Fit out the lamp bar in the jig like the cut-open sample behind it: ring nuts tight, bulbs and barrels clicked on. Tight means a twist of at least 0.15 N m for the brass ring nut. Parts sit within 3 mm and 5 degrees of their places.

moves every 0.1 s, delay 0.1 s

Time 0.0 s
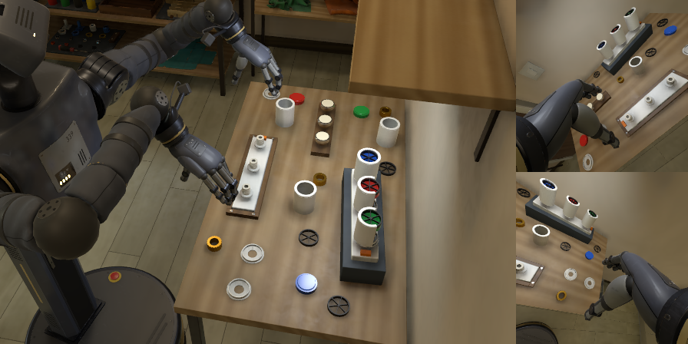C545 R477701444500600500593500463096t515488623i521606624m504606625r487607622l472604602e432652375 L500705540500600500407500537096t515512623i521394624m504394625r487393622l472396602e432706592

hold
B499500504
B495500515
B489500530
L498499503 B484499545
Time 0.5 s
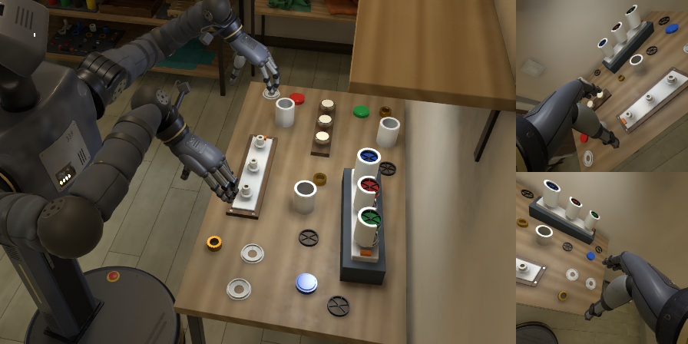C545 R477701447500600500594500465096t515488623i521606624m504606625r487607622l472604602e433652377 L498705544500600500406500535096t515512623i521394624m504394625r487393622l472396602e429706594

B480499557
R498499503 B477499566
L498500500 B475498571
B474498575
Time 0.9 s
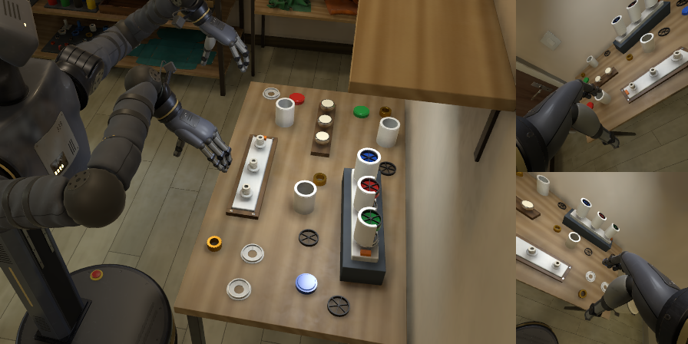C545 R470701470500600500598500482096t515488623i521606624m504606625r487607622l472604602e439652390 L474705568500600500402500518096t515512623i521394624m504394625r487393622l472396602e401706604

B474498573
B475498568
B478499562
B482499552
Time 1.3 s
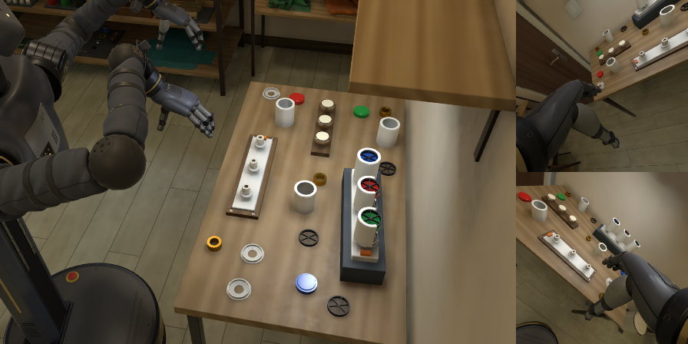C545 R457701494500600500600500503096t515488623i521606624m504606625r487607622l472604602e444652411 L439705591500600500400500497096t515512623i521394624m504394625r487393622l472396602e360706610

B486499540
L503500499 B490499527
B496500512
R502500498 L503500498 B504500507
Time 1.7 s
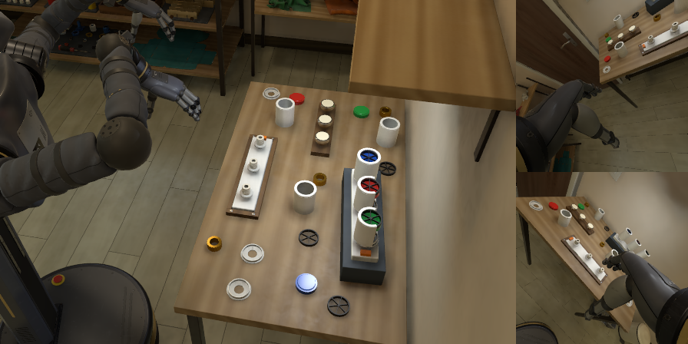C545 R449701505500600500599500514096t515488623i521606624m504606625r487607622l472604602e445652423 L421705600500600500401500486096t515512623i521394624m504394625r487393622l472396602e337706610

L503500498 B513500514
R503501499 B522500529
L501501502 B530501543
R500501503 B538502554
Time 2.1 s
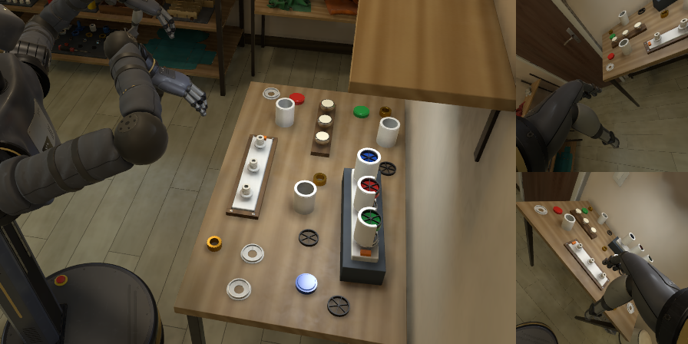C545 R454700511500600500598500519096t515488623i521606624m504606625r487607622l472604602e452652427 L421705604500600500402500481096t515512623i521394624m504394625r487393622l472396602e336706610

B546502562
L500501501 B552503567
B556504574
B558504578
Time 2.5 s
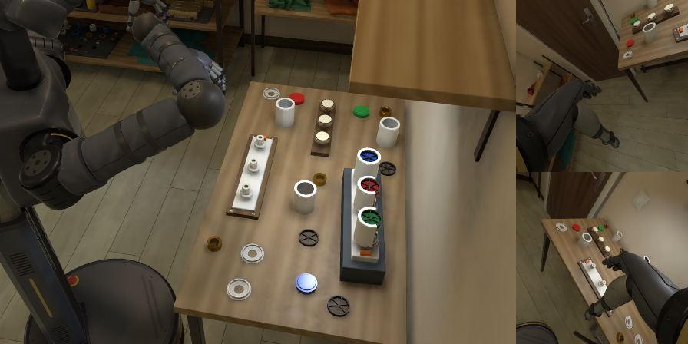C545 R465701536500600500593500537096t515488623i521606624m504606625r487607622l472604602e477652451 L415705621500600500407500463096t515512623i521394624m504394625r487393622l472396602e331706611

R499500502 B559504578
B559504578
B557504576
B554504571
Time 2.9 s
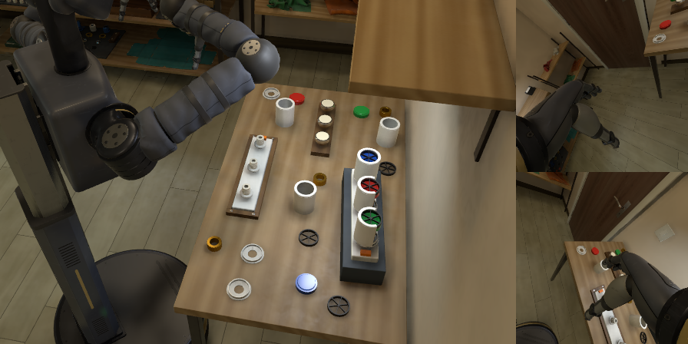C545 R472701569500600500582500558096t515488623i521606624m504606625r487607622l472604602e503652489 L403705640500600500418500442096t515512623i521394624m504394625r487393622l472396602e324706610

B549504564
B543503555
B535502544
B526502533
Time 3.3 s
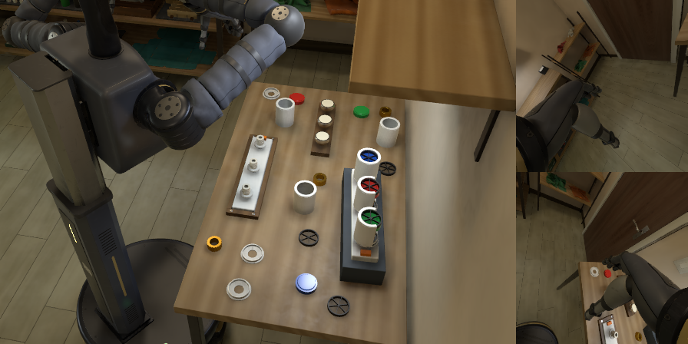C545 R472701596500600500569500572096t515488623i521606624m504606625r487607622l472604602e517652525 L391706653500600500430500428096t515512623i521394624m504394625r487393622l472396602e318706608

R500499497 L500498498 B517501522
L500498498 B508501509
R500499497 L501499498 B502501498
B500501489
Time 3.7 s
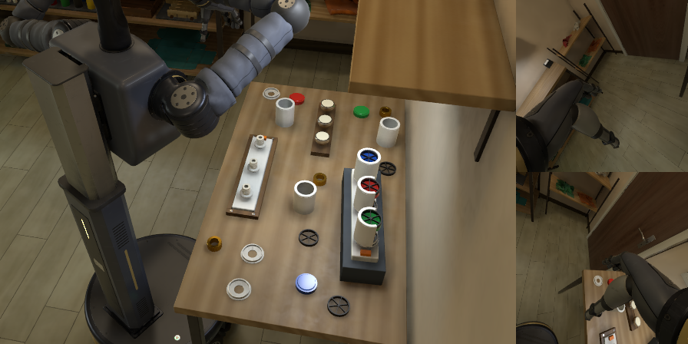C545 R471701604500600500566500576096t515488623i521606624m504606625r487607622l472604602e521652538 L388706657500600500434500425096t515512623i521394624m504394625r487393622l472396602e316706608

B500501480
B500501470
R502500500 L502500501 B500501461
B500501452
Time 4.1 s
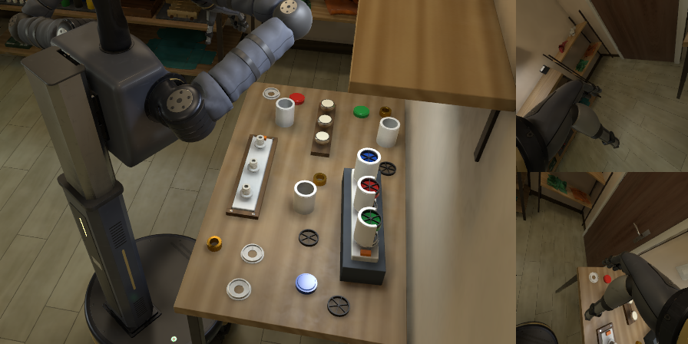C545 R477701599500600500571500571096t515488623i521606624m504606625r487607622l472604602e523652532 L398706658500600500429500429096t515512623i521394624m504394625r487393622l472396602e322706613

L501499499 B500501445
R501500499 L501499499 B500501438
B500501433
B500501427
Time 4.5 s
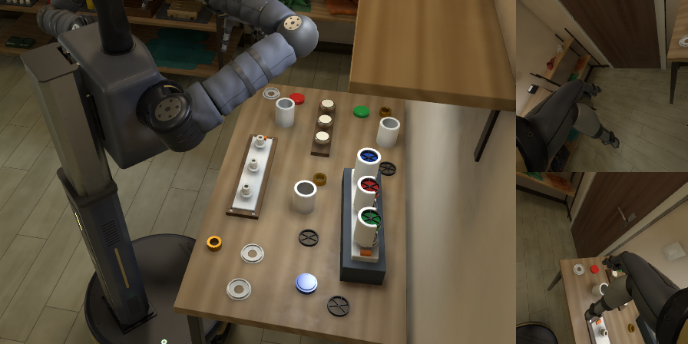C545 R491701586500600500582500558096t515488623i521606624m504606625r487607622l472604602e525652514 L423705658500600500418500442096t515512623i521394624m504394625r487393622l472396602e339706626

B500501423
R500499499 B500501420
B501501418
L500500499 B501501417
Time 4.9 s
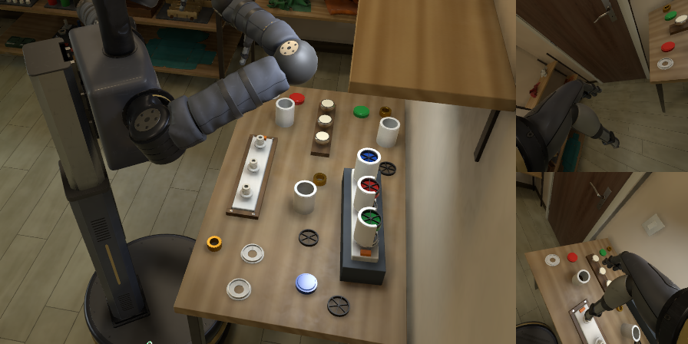C545 R507701565500600500593500538096t515488623i521606624m504606625r487607622l472604602e523652488 L457705651500600500407500463096t515512623i521394624m504394625r487393622l472396602e367706639

R500500499 B501501417
B500501419
B500501422
B501501426
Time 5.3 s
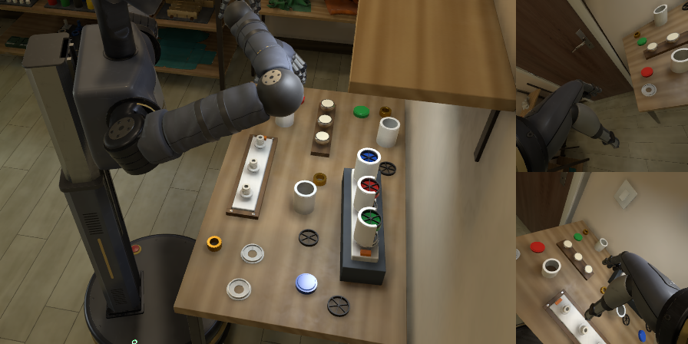C545 R517701540500600500599500514096t515488623i521606624m504606625r487607622l472604602e514652461 L490706635500600500401500486096t515512623i521394624m504394625r487393622l472396602e400706646

B501501431
B501501436
R500500501 B501501442
B501501450
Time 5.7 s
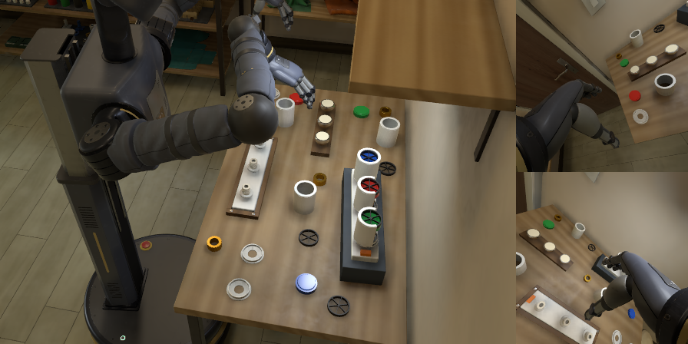C545 R521701518500600500600500494096t515488623i521606624m504606625r487607622l472604602e501652441 L513705617500600500400500506096t515512623i521394624m504394625r487393622l472396602e428706646

B501501458
L499499501 B501501467
R500500501 B501501476
L499500501 B500501485
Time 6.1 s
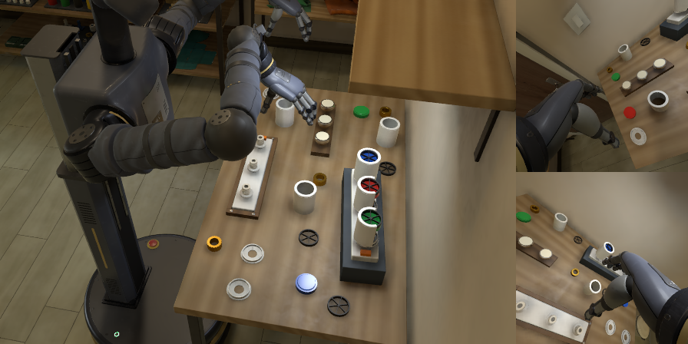C545 R521701505500600500598500482096t515488623i521606624m504606625r487607622l472604602e491652430 L525705604500600500402500518096t515512623i521394624m504394625r487393622l472396602e446706642

R500500501 L499500501
L499500501
hold
hold
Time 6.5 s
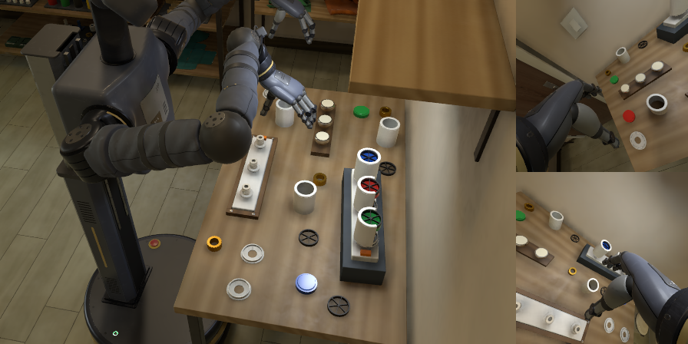C545 R521701504500600500598500480096t515488623i521606624m504606625r487607622l472604602e489652428 L526705602500600500402500520096t515512623i521394624m504394625r487393622l472396602e449706641

hold
hold
hold
hold
B500500500
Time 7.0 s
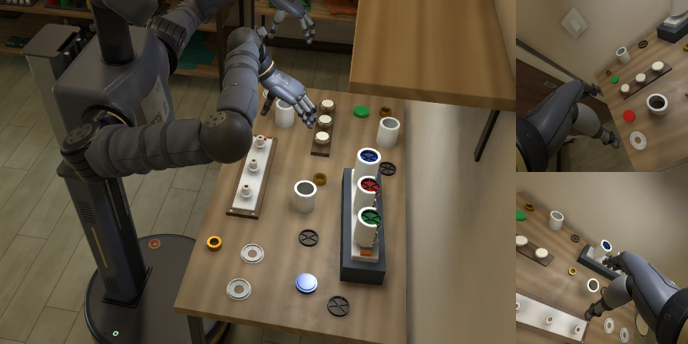C545 R521701504500600500598500480096t515488623i521606624m504606625r487607622l472604602e489652428 L526705603500600500402500520096t515512623i521394624m504394625r487393622l472396602e449706641

Lr500503501
Li501500500m501500500r500525500l501510505
Li502500500m502500500r501555484l504540505
Lr502559458l507562484
Li502500500r502538446l506552457
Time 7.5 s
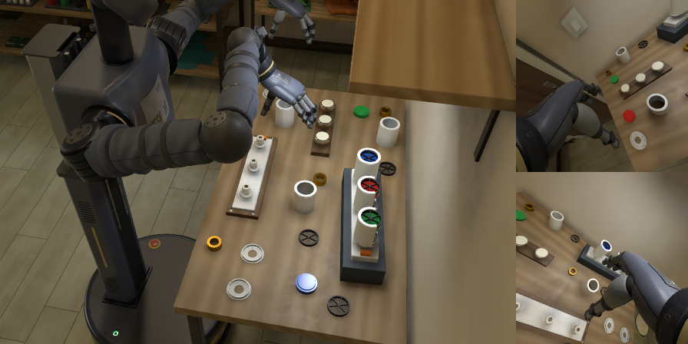C545 R521701504500600500598500480096t515488623i521606624m504606625r487607622l472604602e489652428 L526705603500600500402500520096t515512623i522395624m505394625r488421621l473410608e449706641

Lr502513462l503525456
Ll500503475
Lr500500496l500500493
Lr500500498l501500498
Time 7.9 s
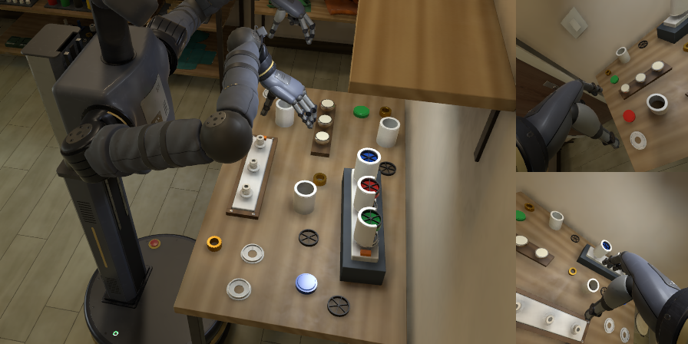C545 R521701504500600500598500480096t515488623i521606624m504606625r487607622l472604602e489652428 L526705603500600500402500520096t515512623i524395624m506394625r490460568l478462564e449706641

Rr500498500 Ll501500498
Ri501500500m501500500r500475500l501490505
Ri502500500m502500500r501445484l504460505 Ll500500498
Ri502500500r502441459l507438484
Rr502461446l506448457
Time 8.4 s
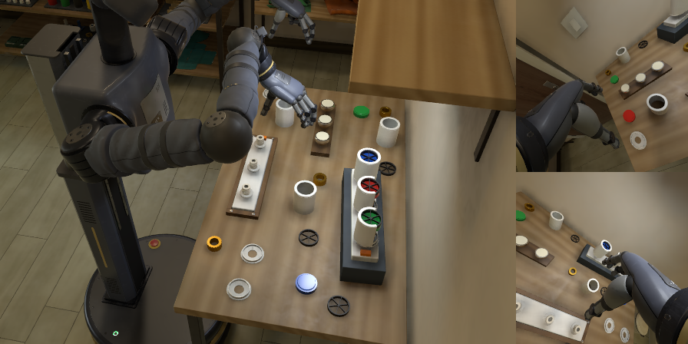C545 R521701504500600500598500480096t515488623i522605624m505606625r488579621l473590608e489652428 L526705603500600500402500520096t515512623i524395624m506394625r490460566l479462561e449706641

Rr502487462l503475456 Ll500499499
Rl500497475
Rr500500495l500500493
Rr500500498l501500498
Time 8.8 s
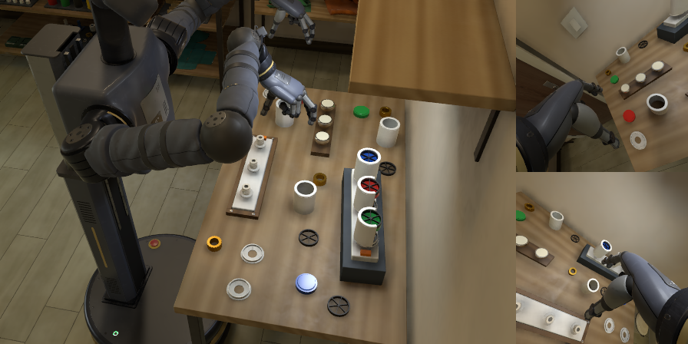C545 R521701504500600500598500480096t515488623i523606624m506606625r490540568l478538564e489652428 L526705603500600500402500520096t515512623i524395624m506394625r490460566l479461560e449706641

Rl501500498
Rl501500498 L501501499
L503502497499500500500
Rl500500498 L505502496498500500500e504502499
L506503495498500500500e506503498
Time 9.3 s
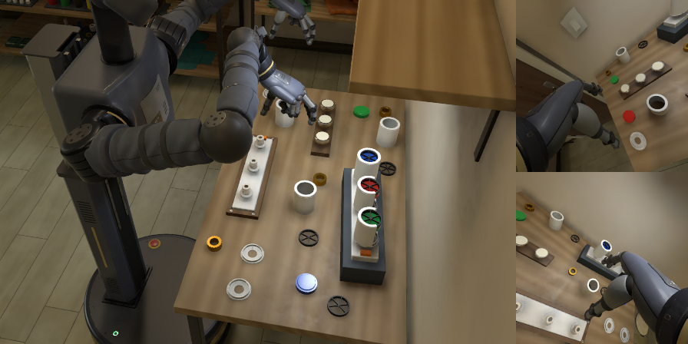C545 R521701504500600500598500480096t515488623i523606624m506606625r490540566l479538561e489652428 L527706602500600499402500520096t515512623i524395624m506394625r490460566l479461560e449706641

L507504494498500501500e508501498
Rl500501500 L509504493498500501500e509502498
L510504492497500500500e508502498
L511505490497500500500e508502498
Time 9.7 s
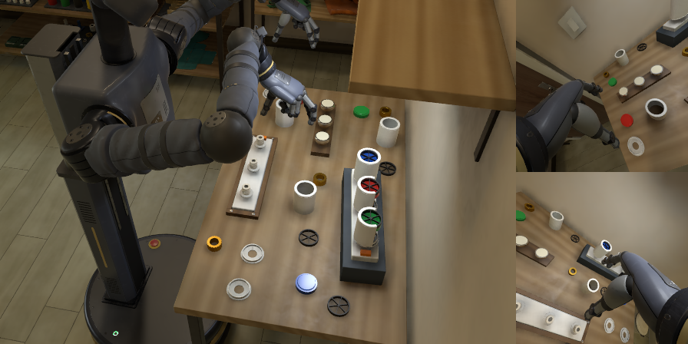C545 R521701504500600500598500480096t515488623i523606624m506606625r490540566l479539560e489652428 L530707600499600496402500520096t515512623i524395624m506394625r490460566l479461560e452706640

L512506489497499501500e510501498
L513507489497499501500e511502497
L514507488497500501500e512502497
L515507486497500500500e512501497
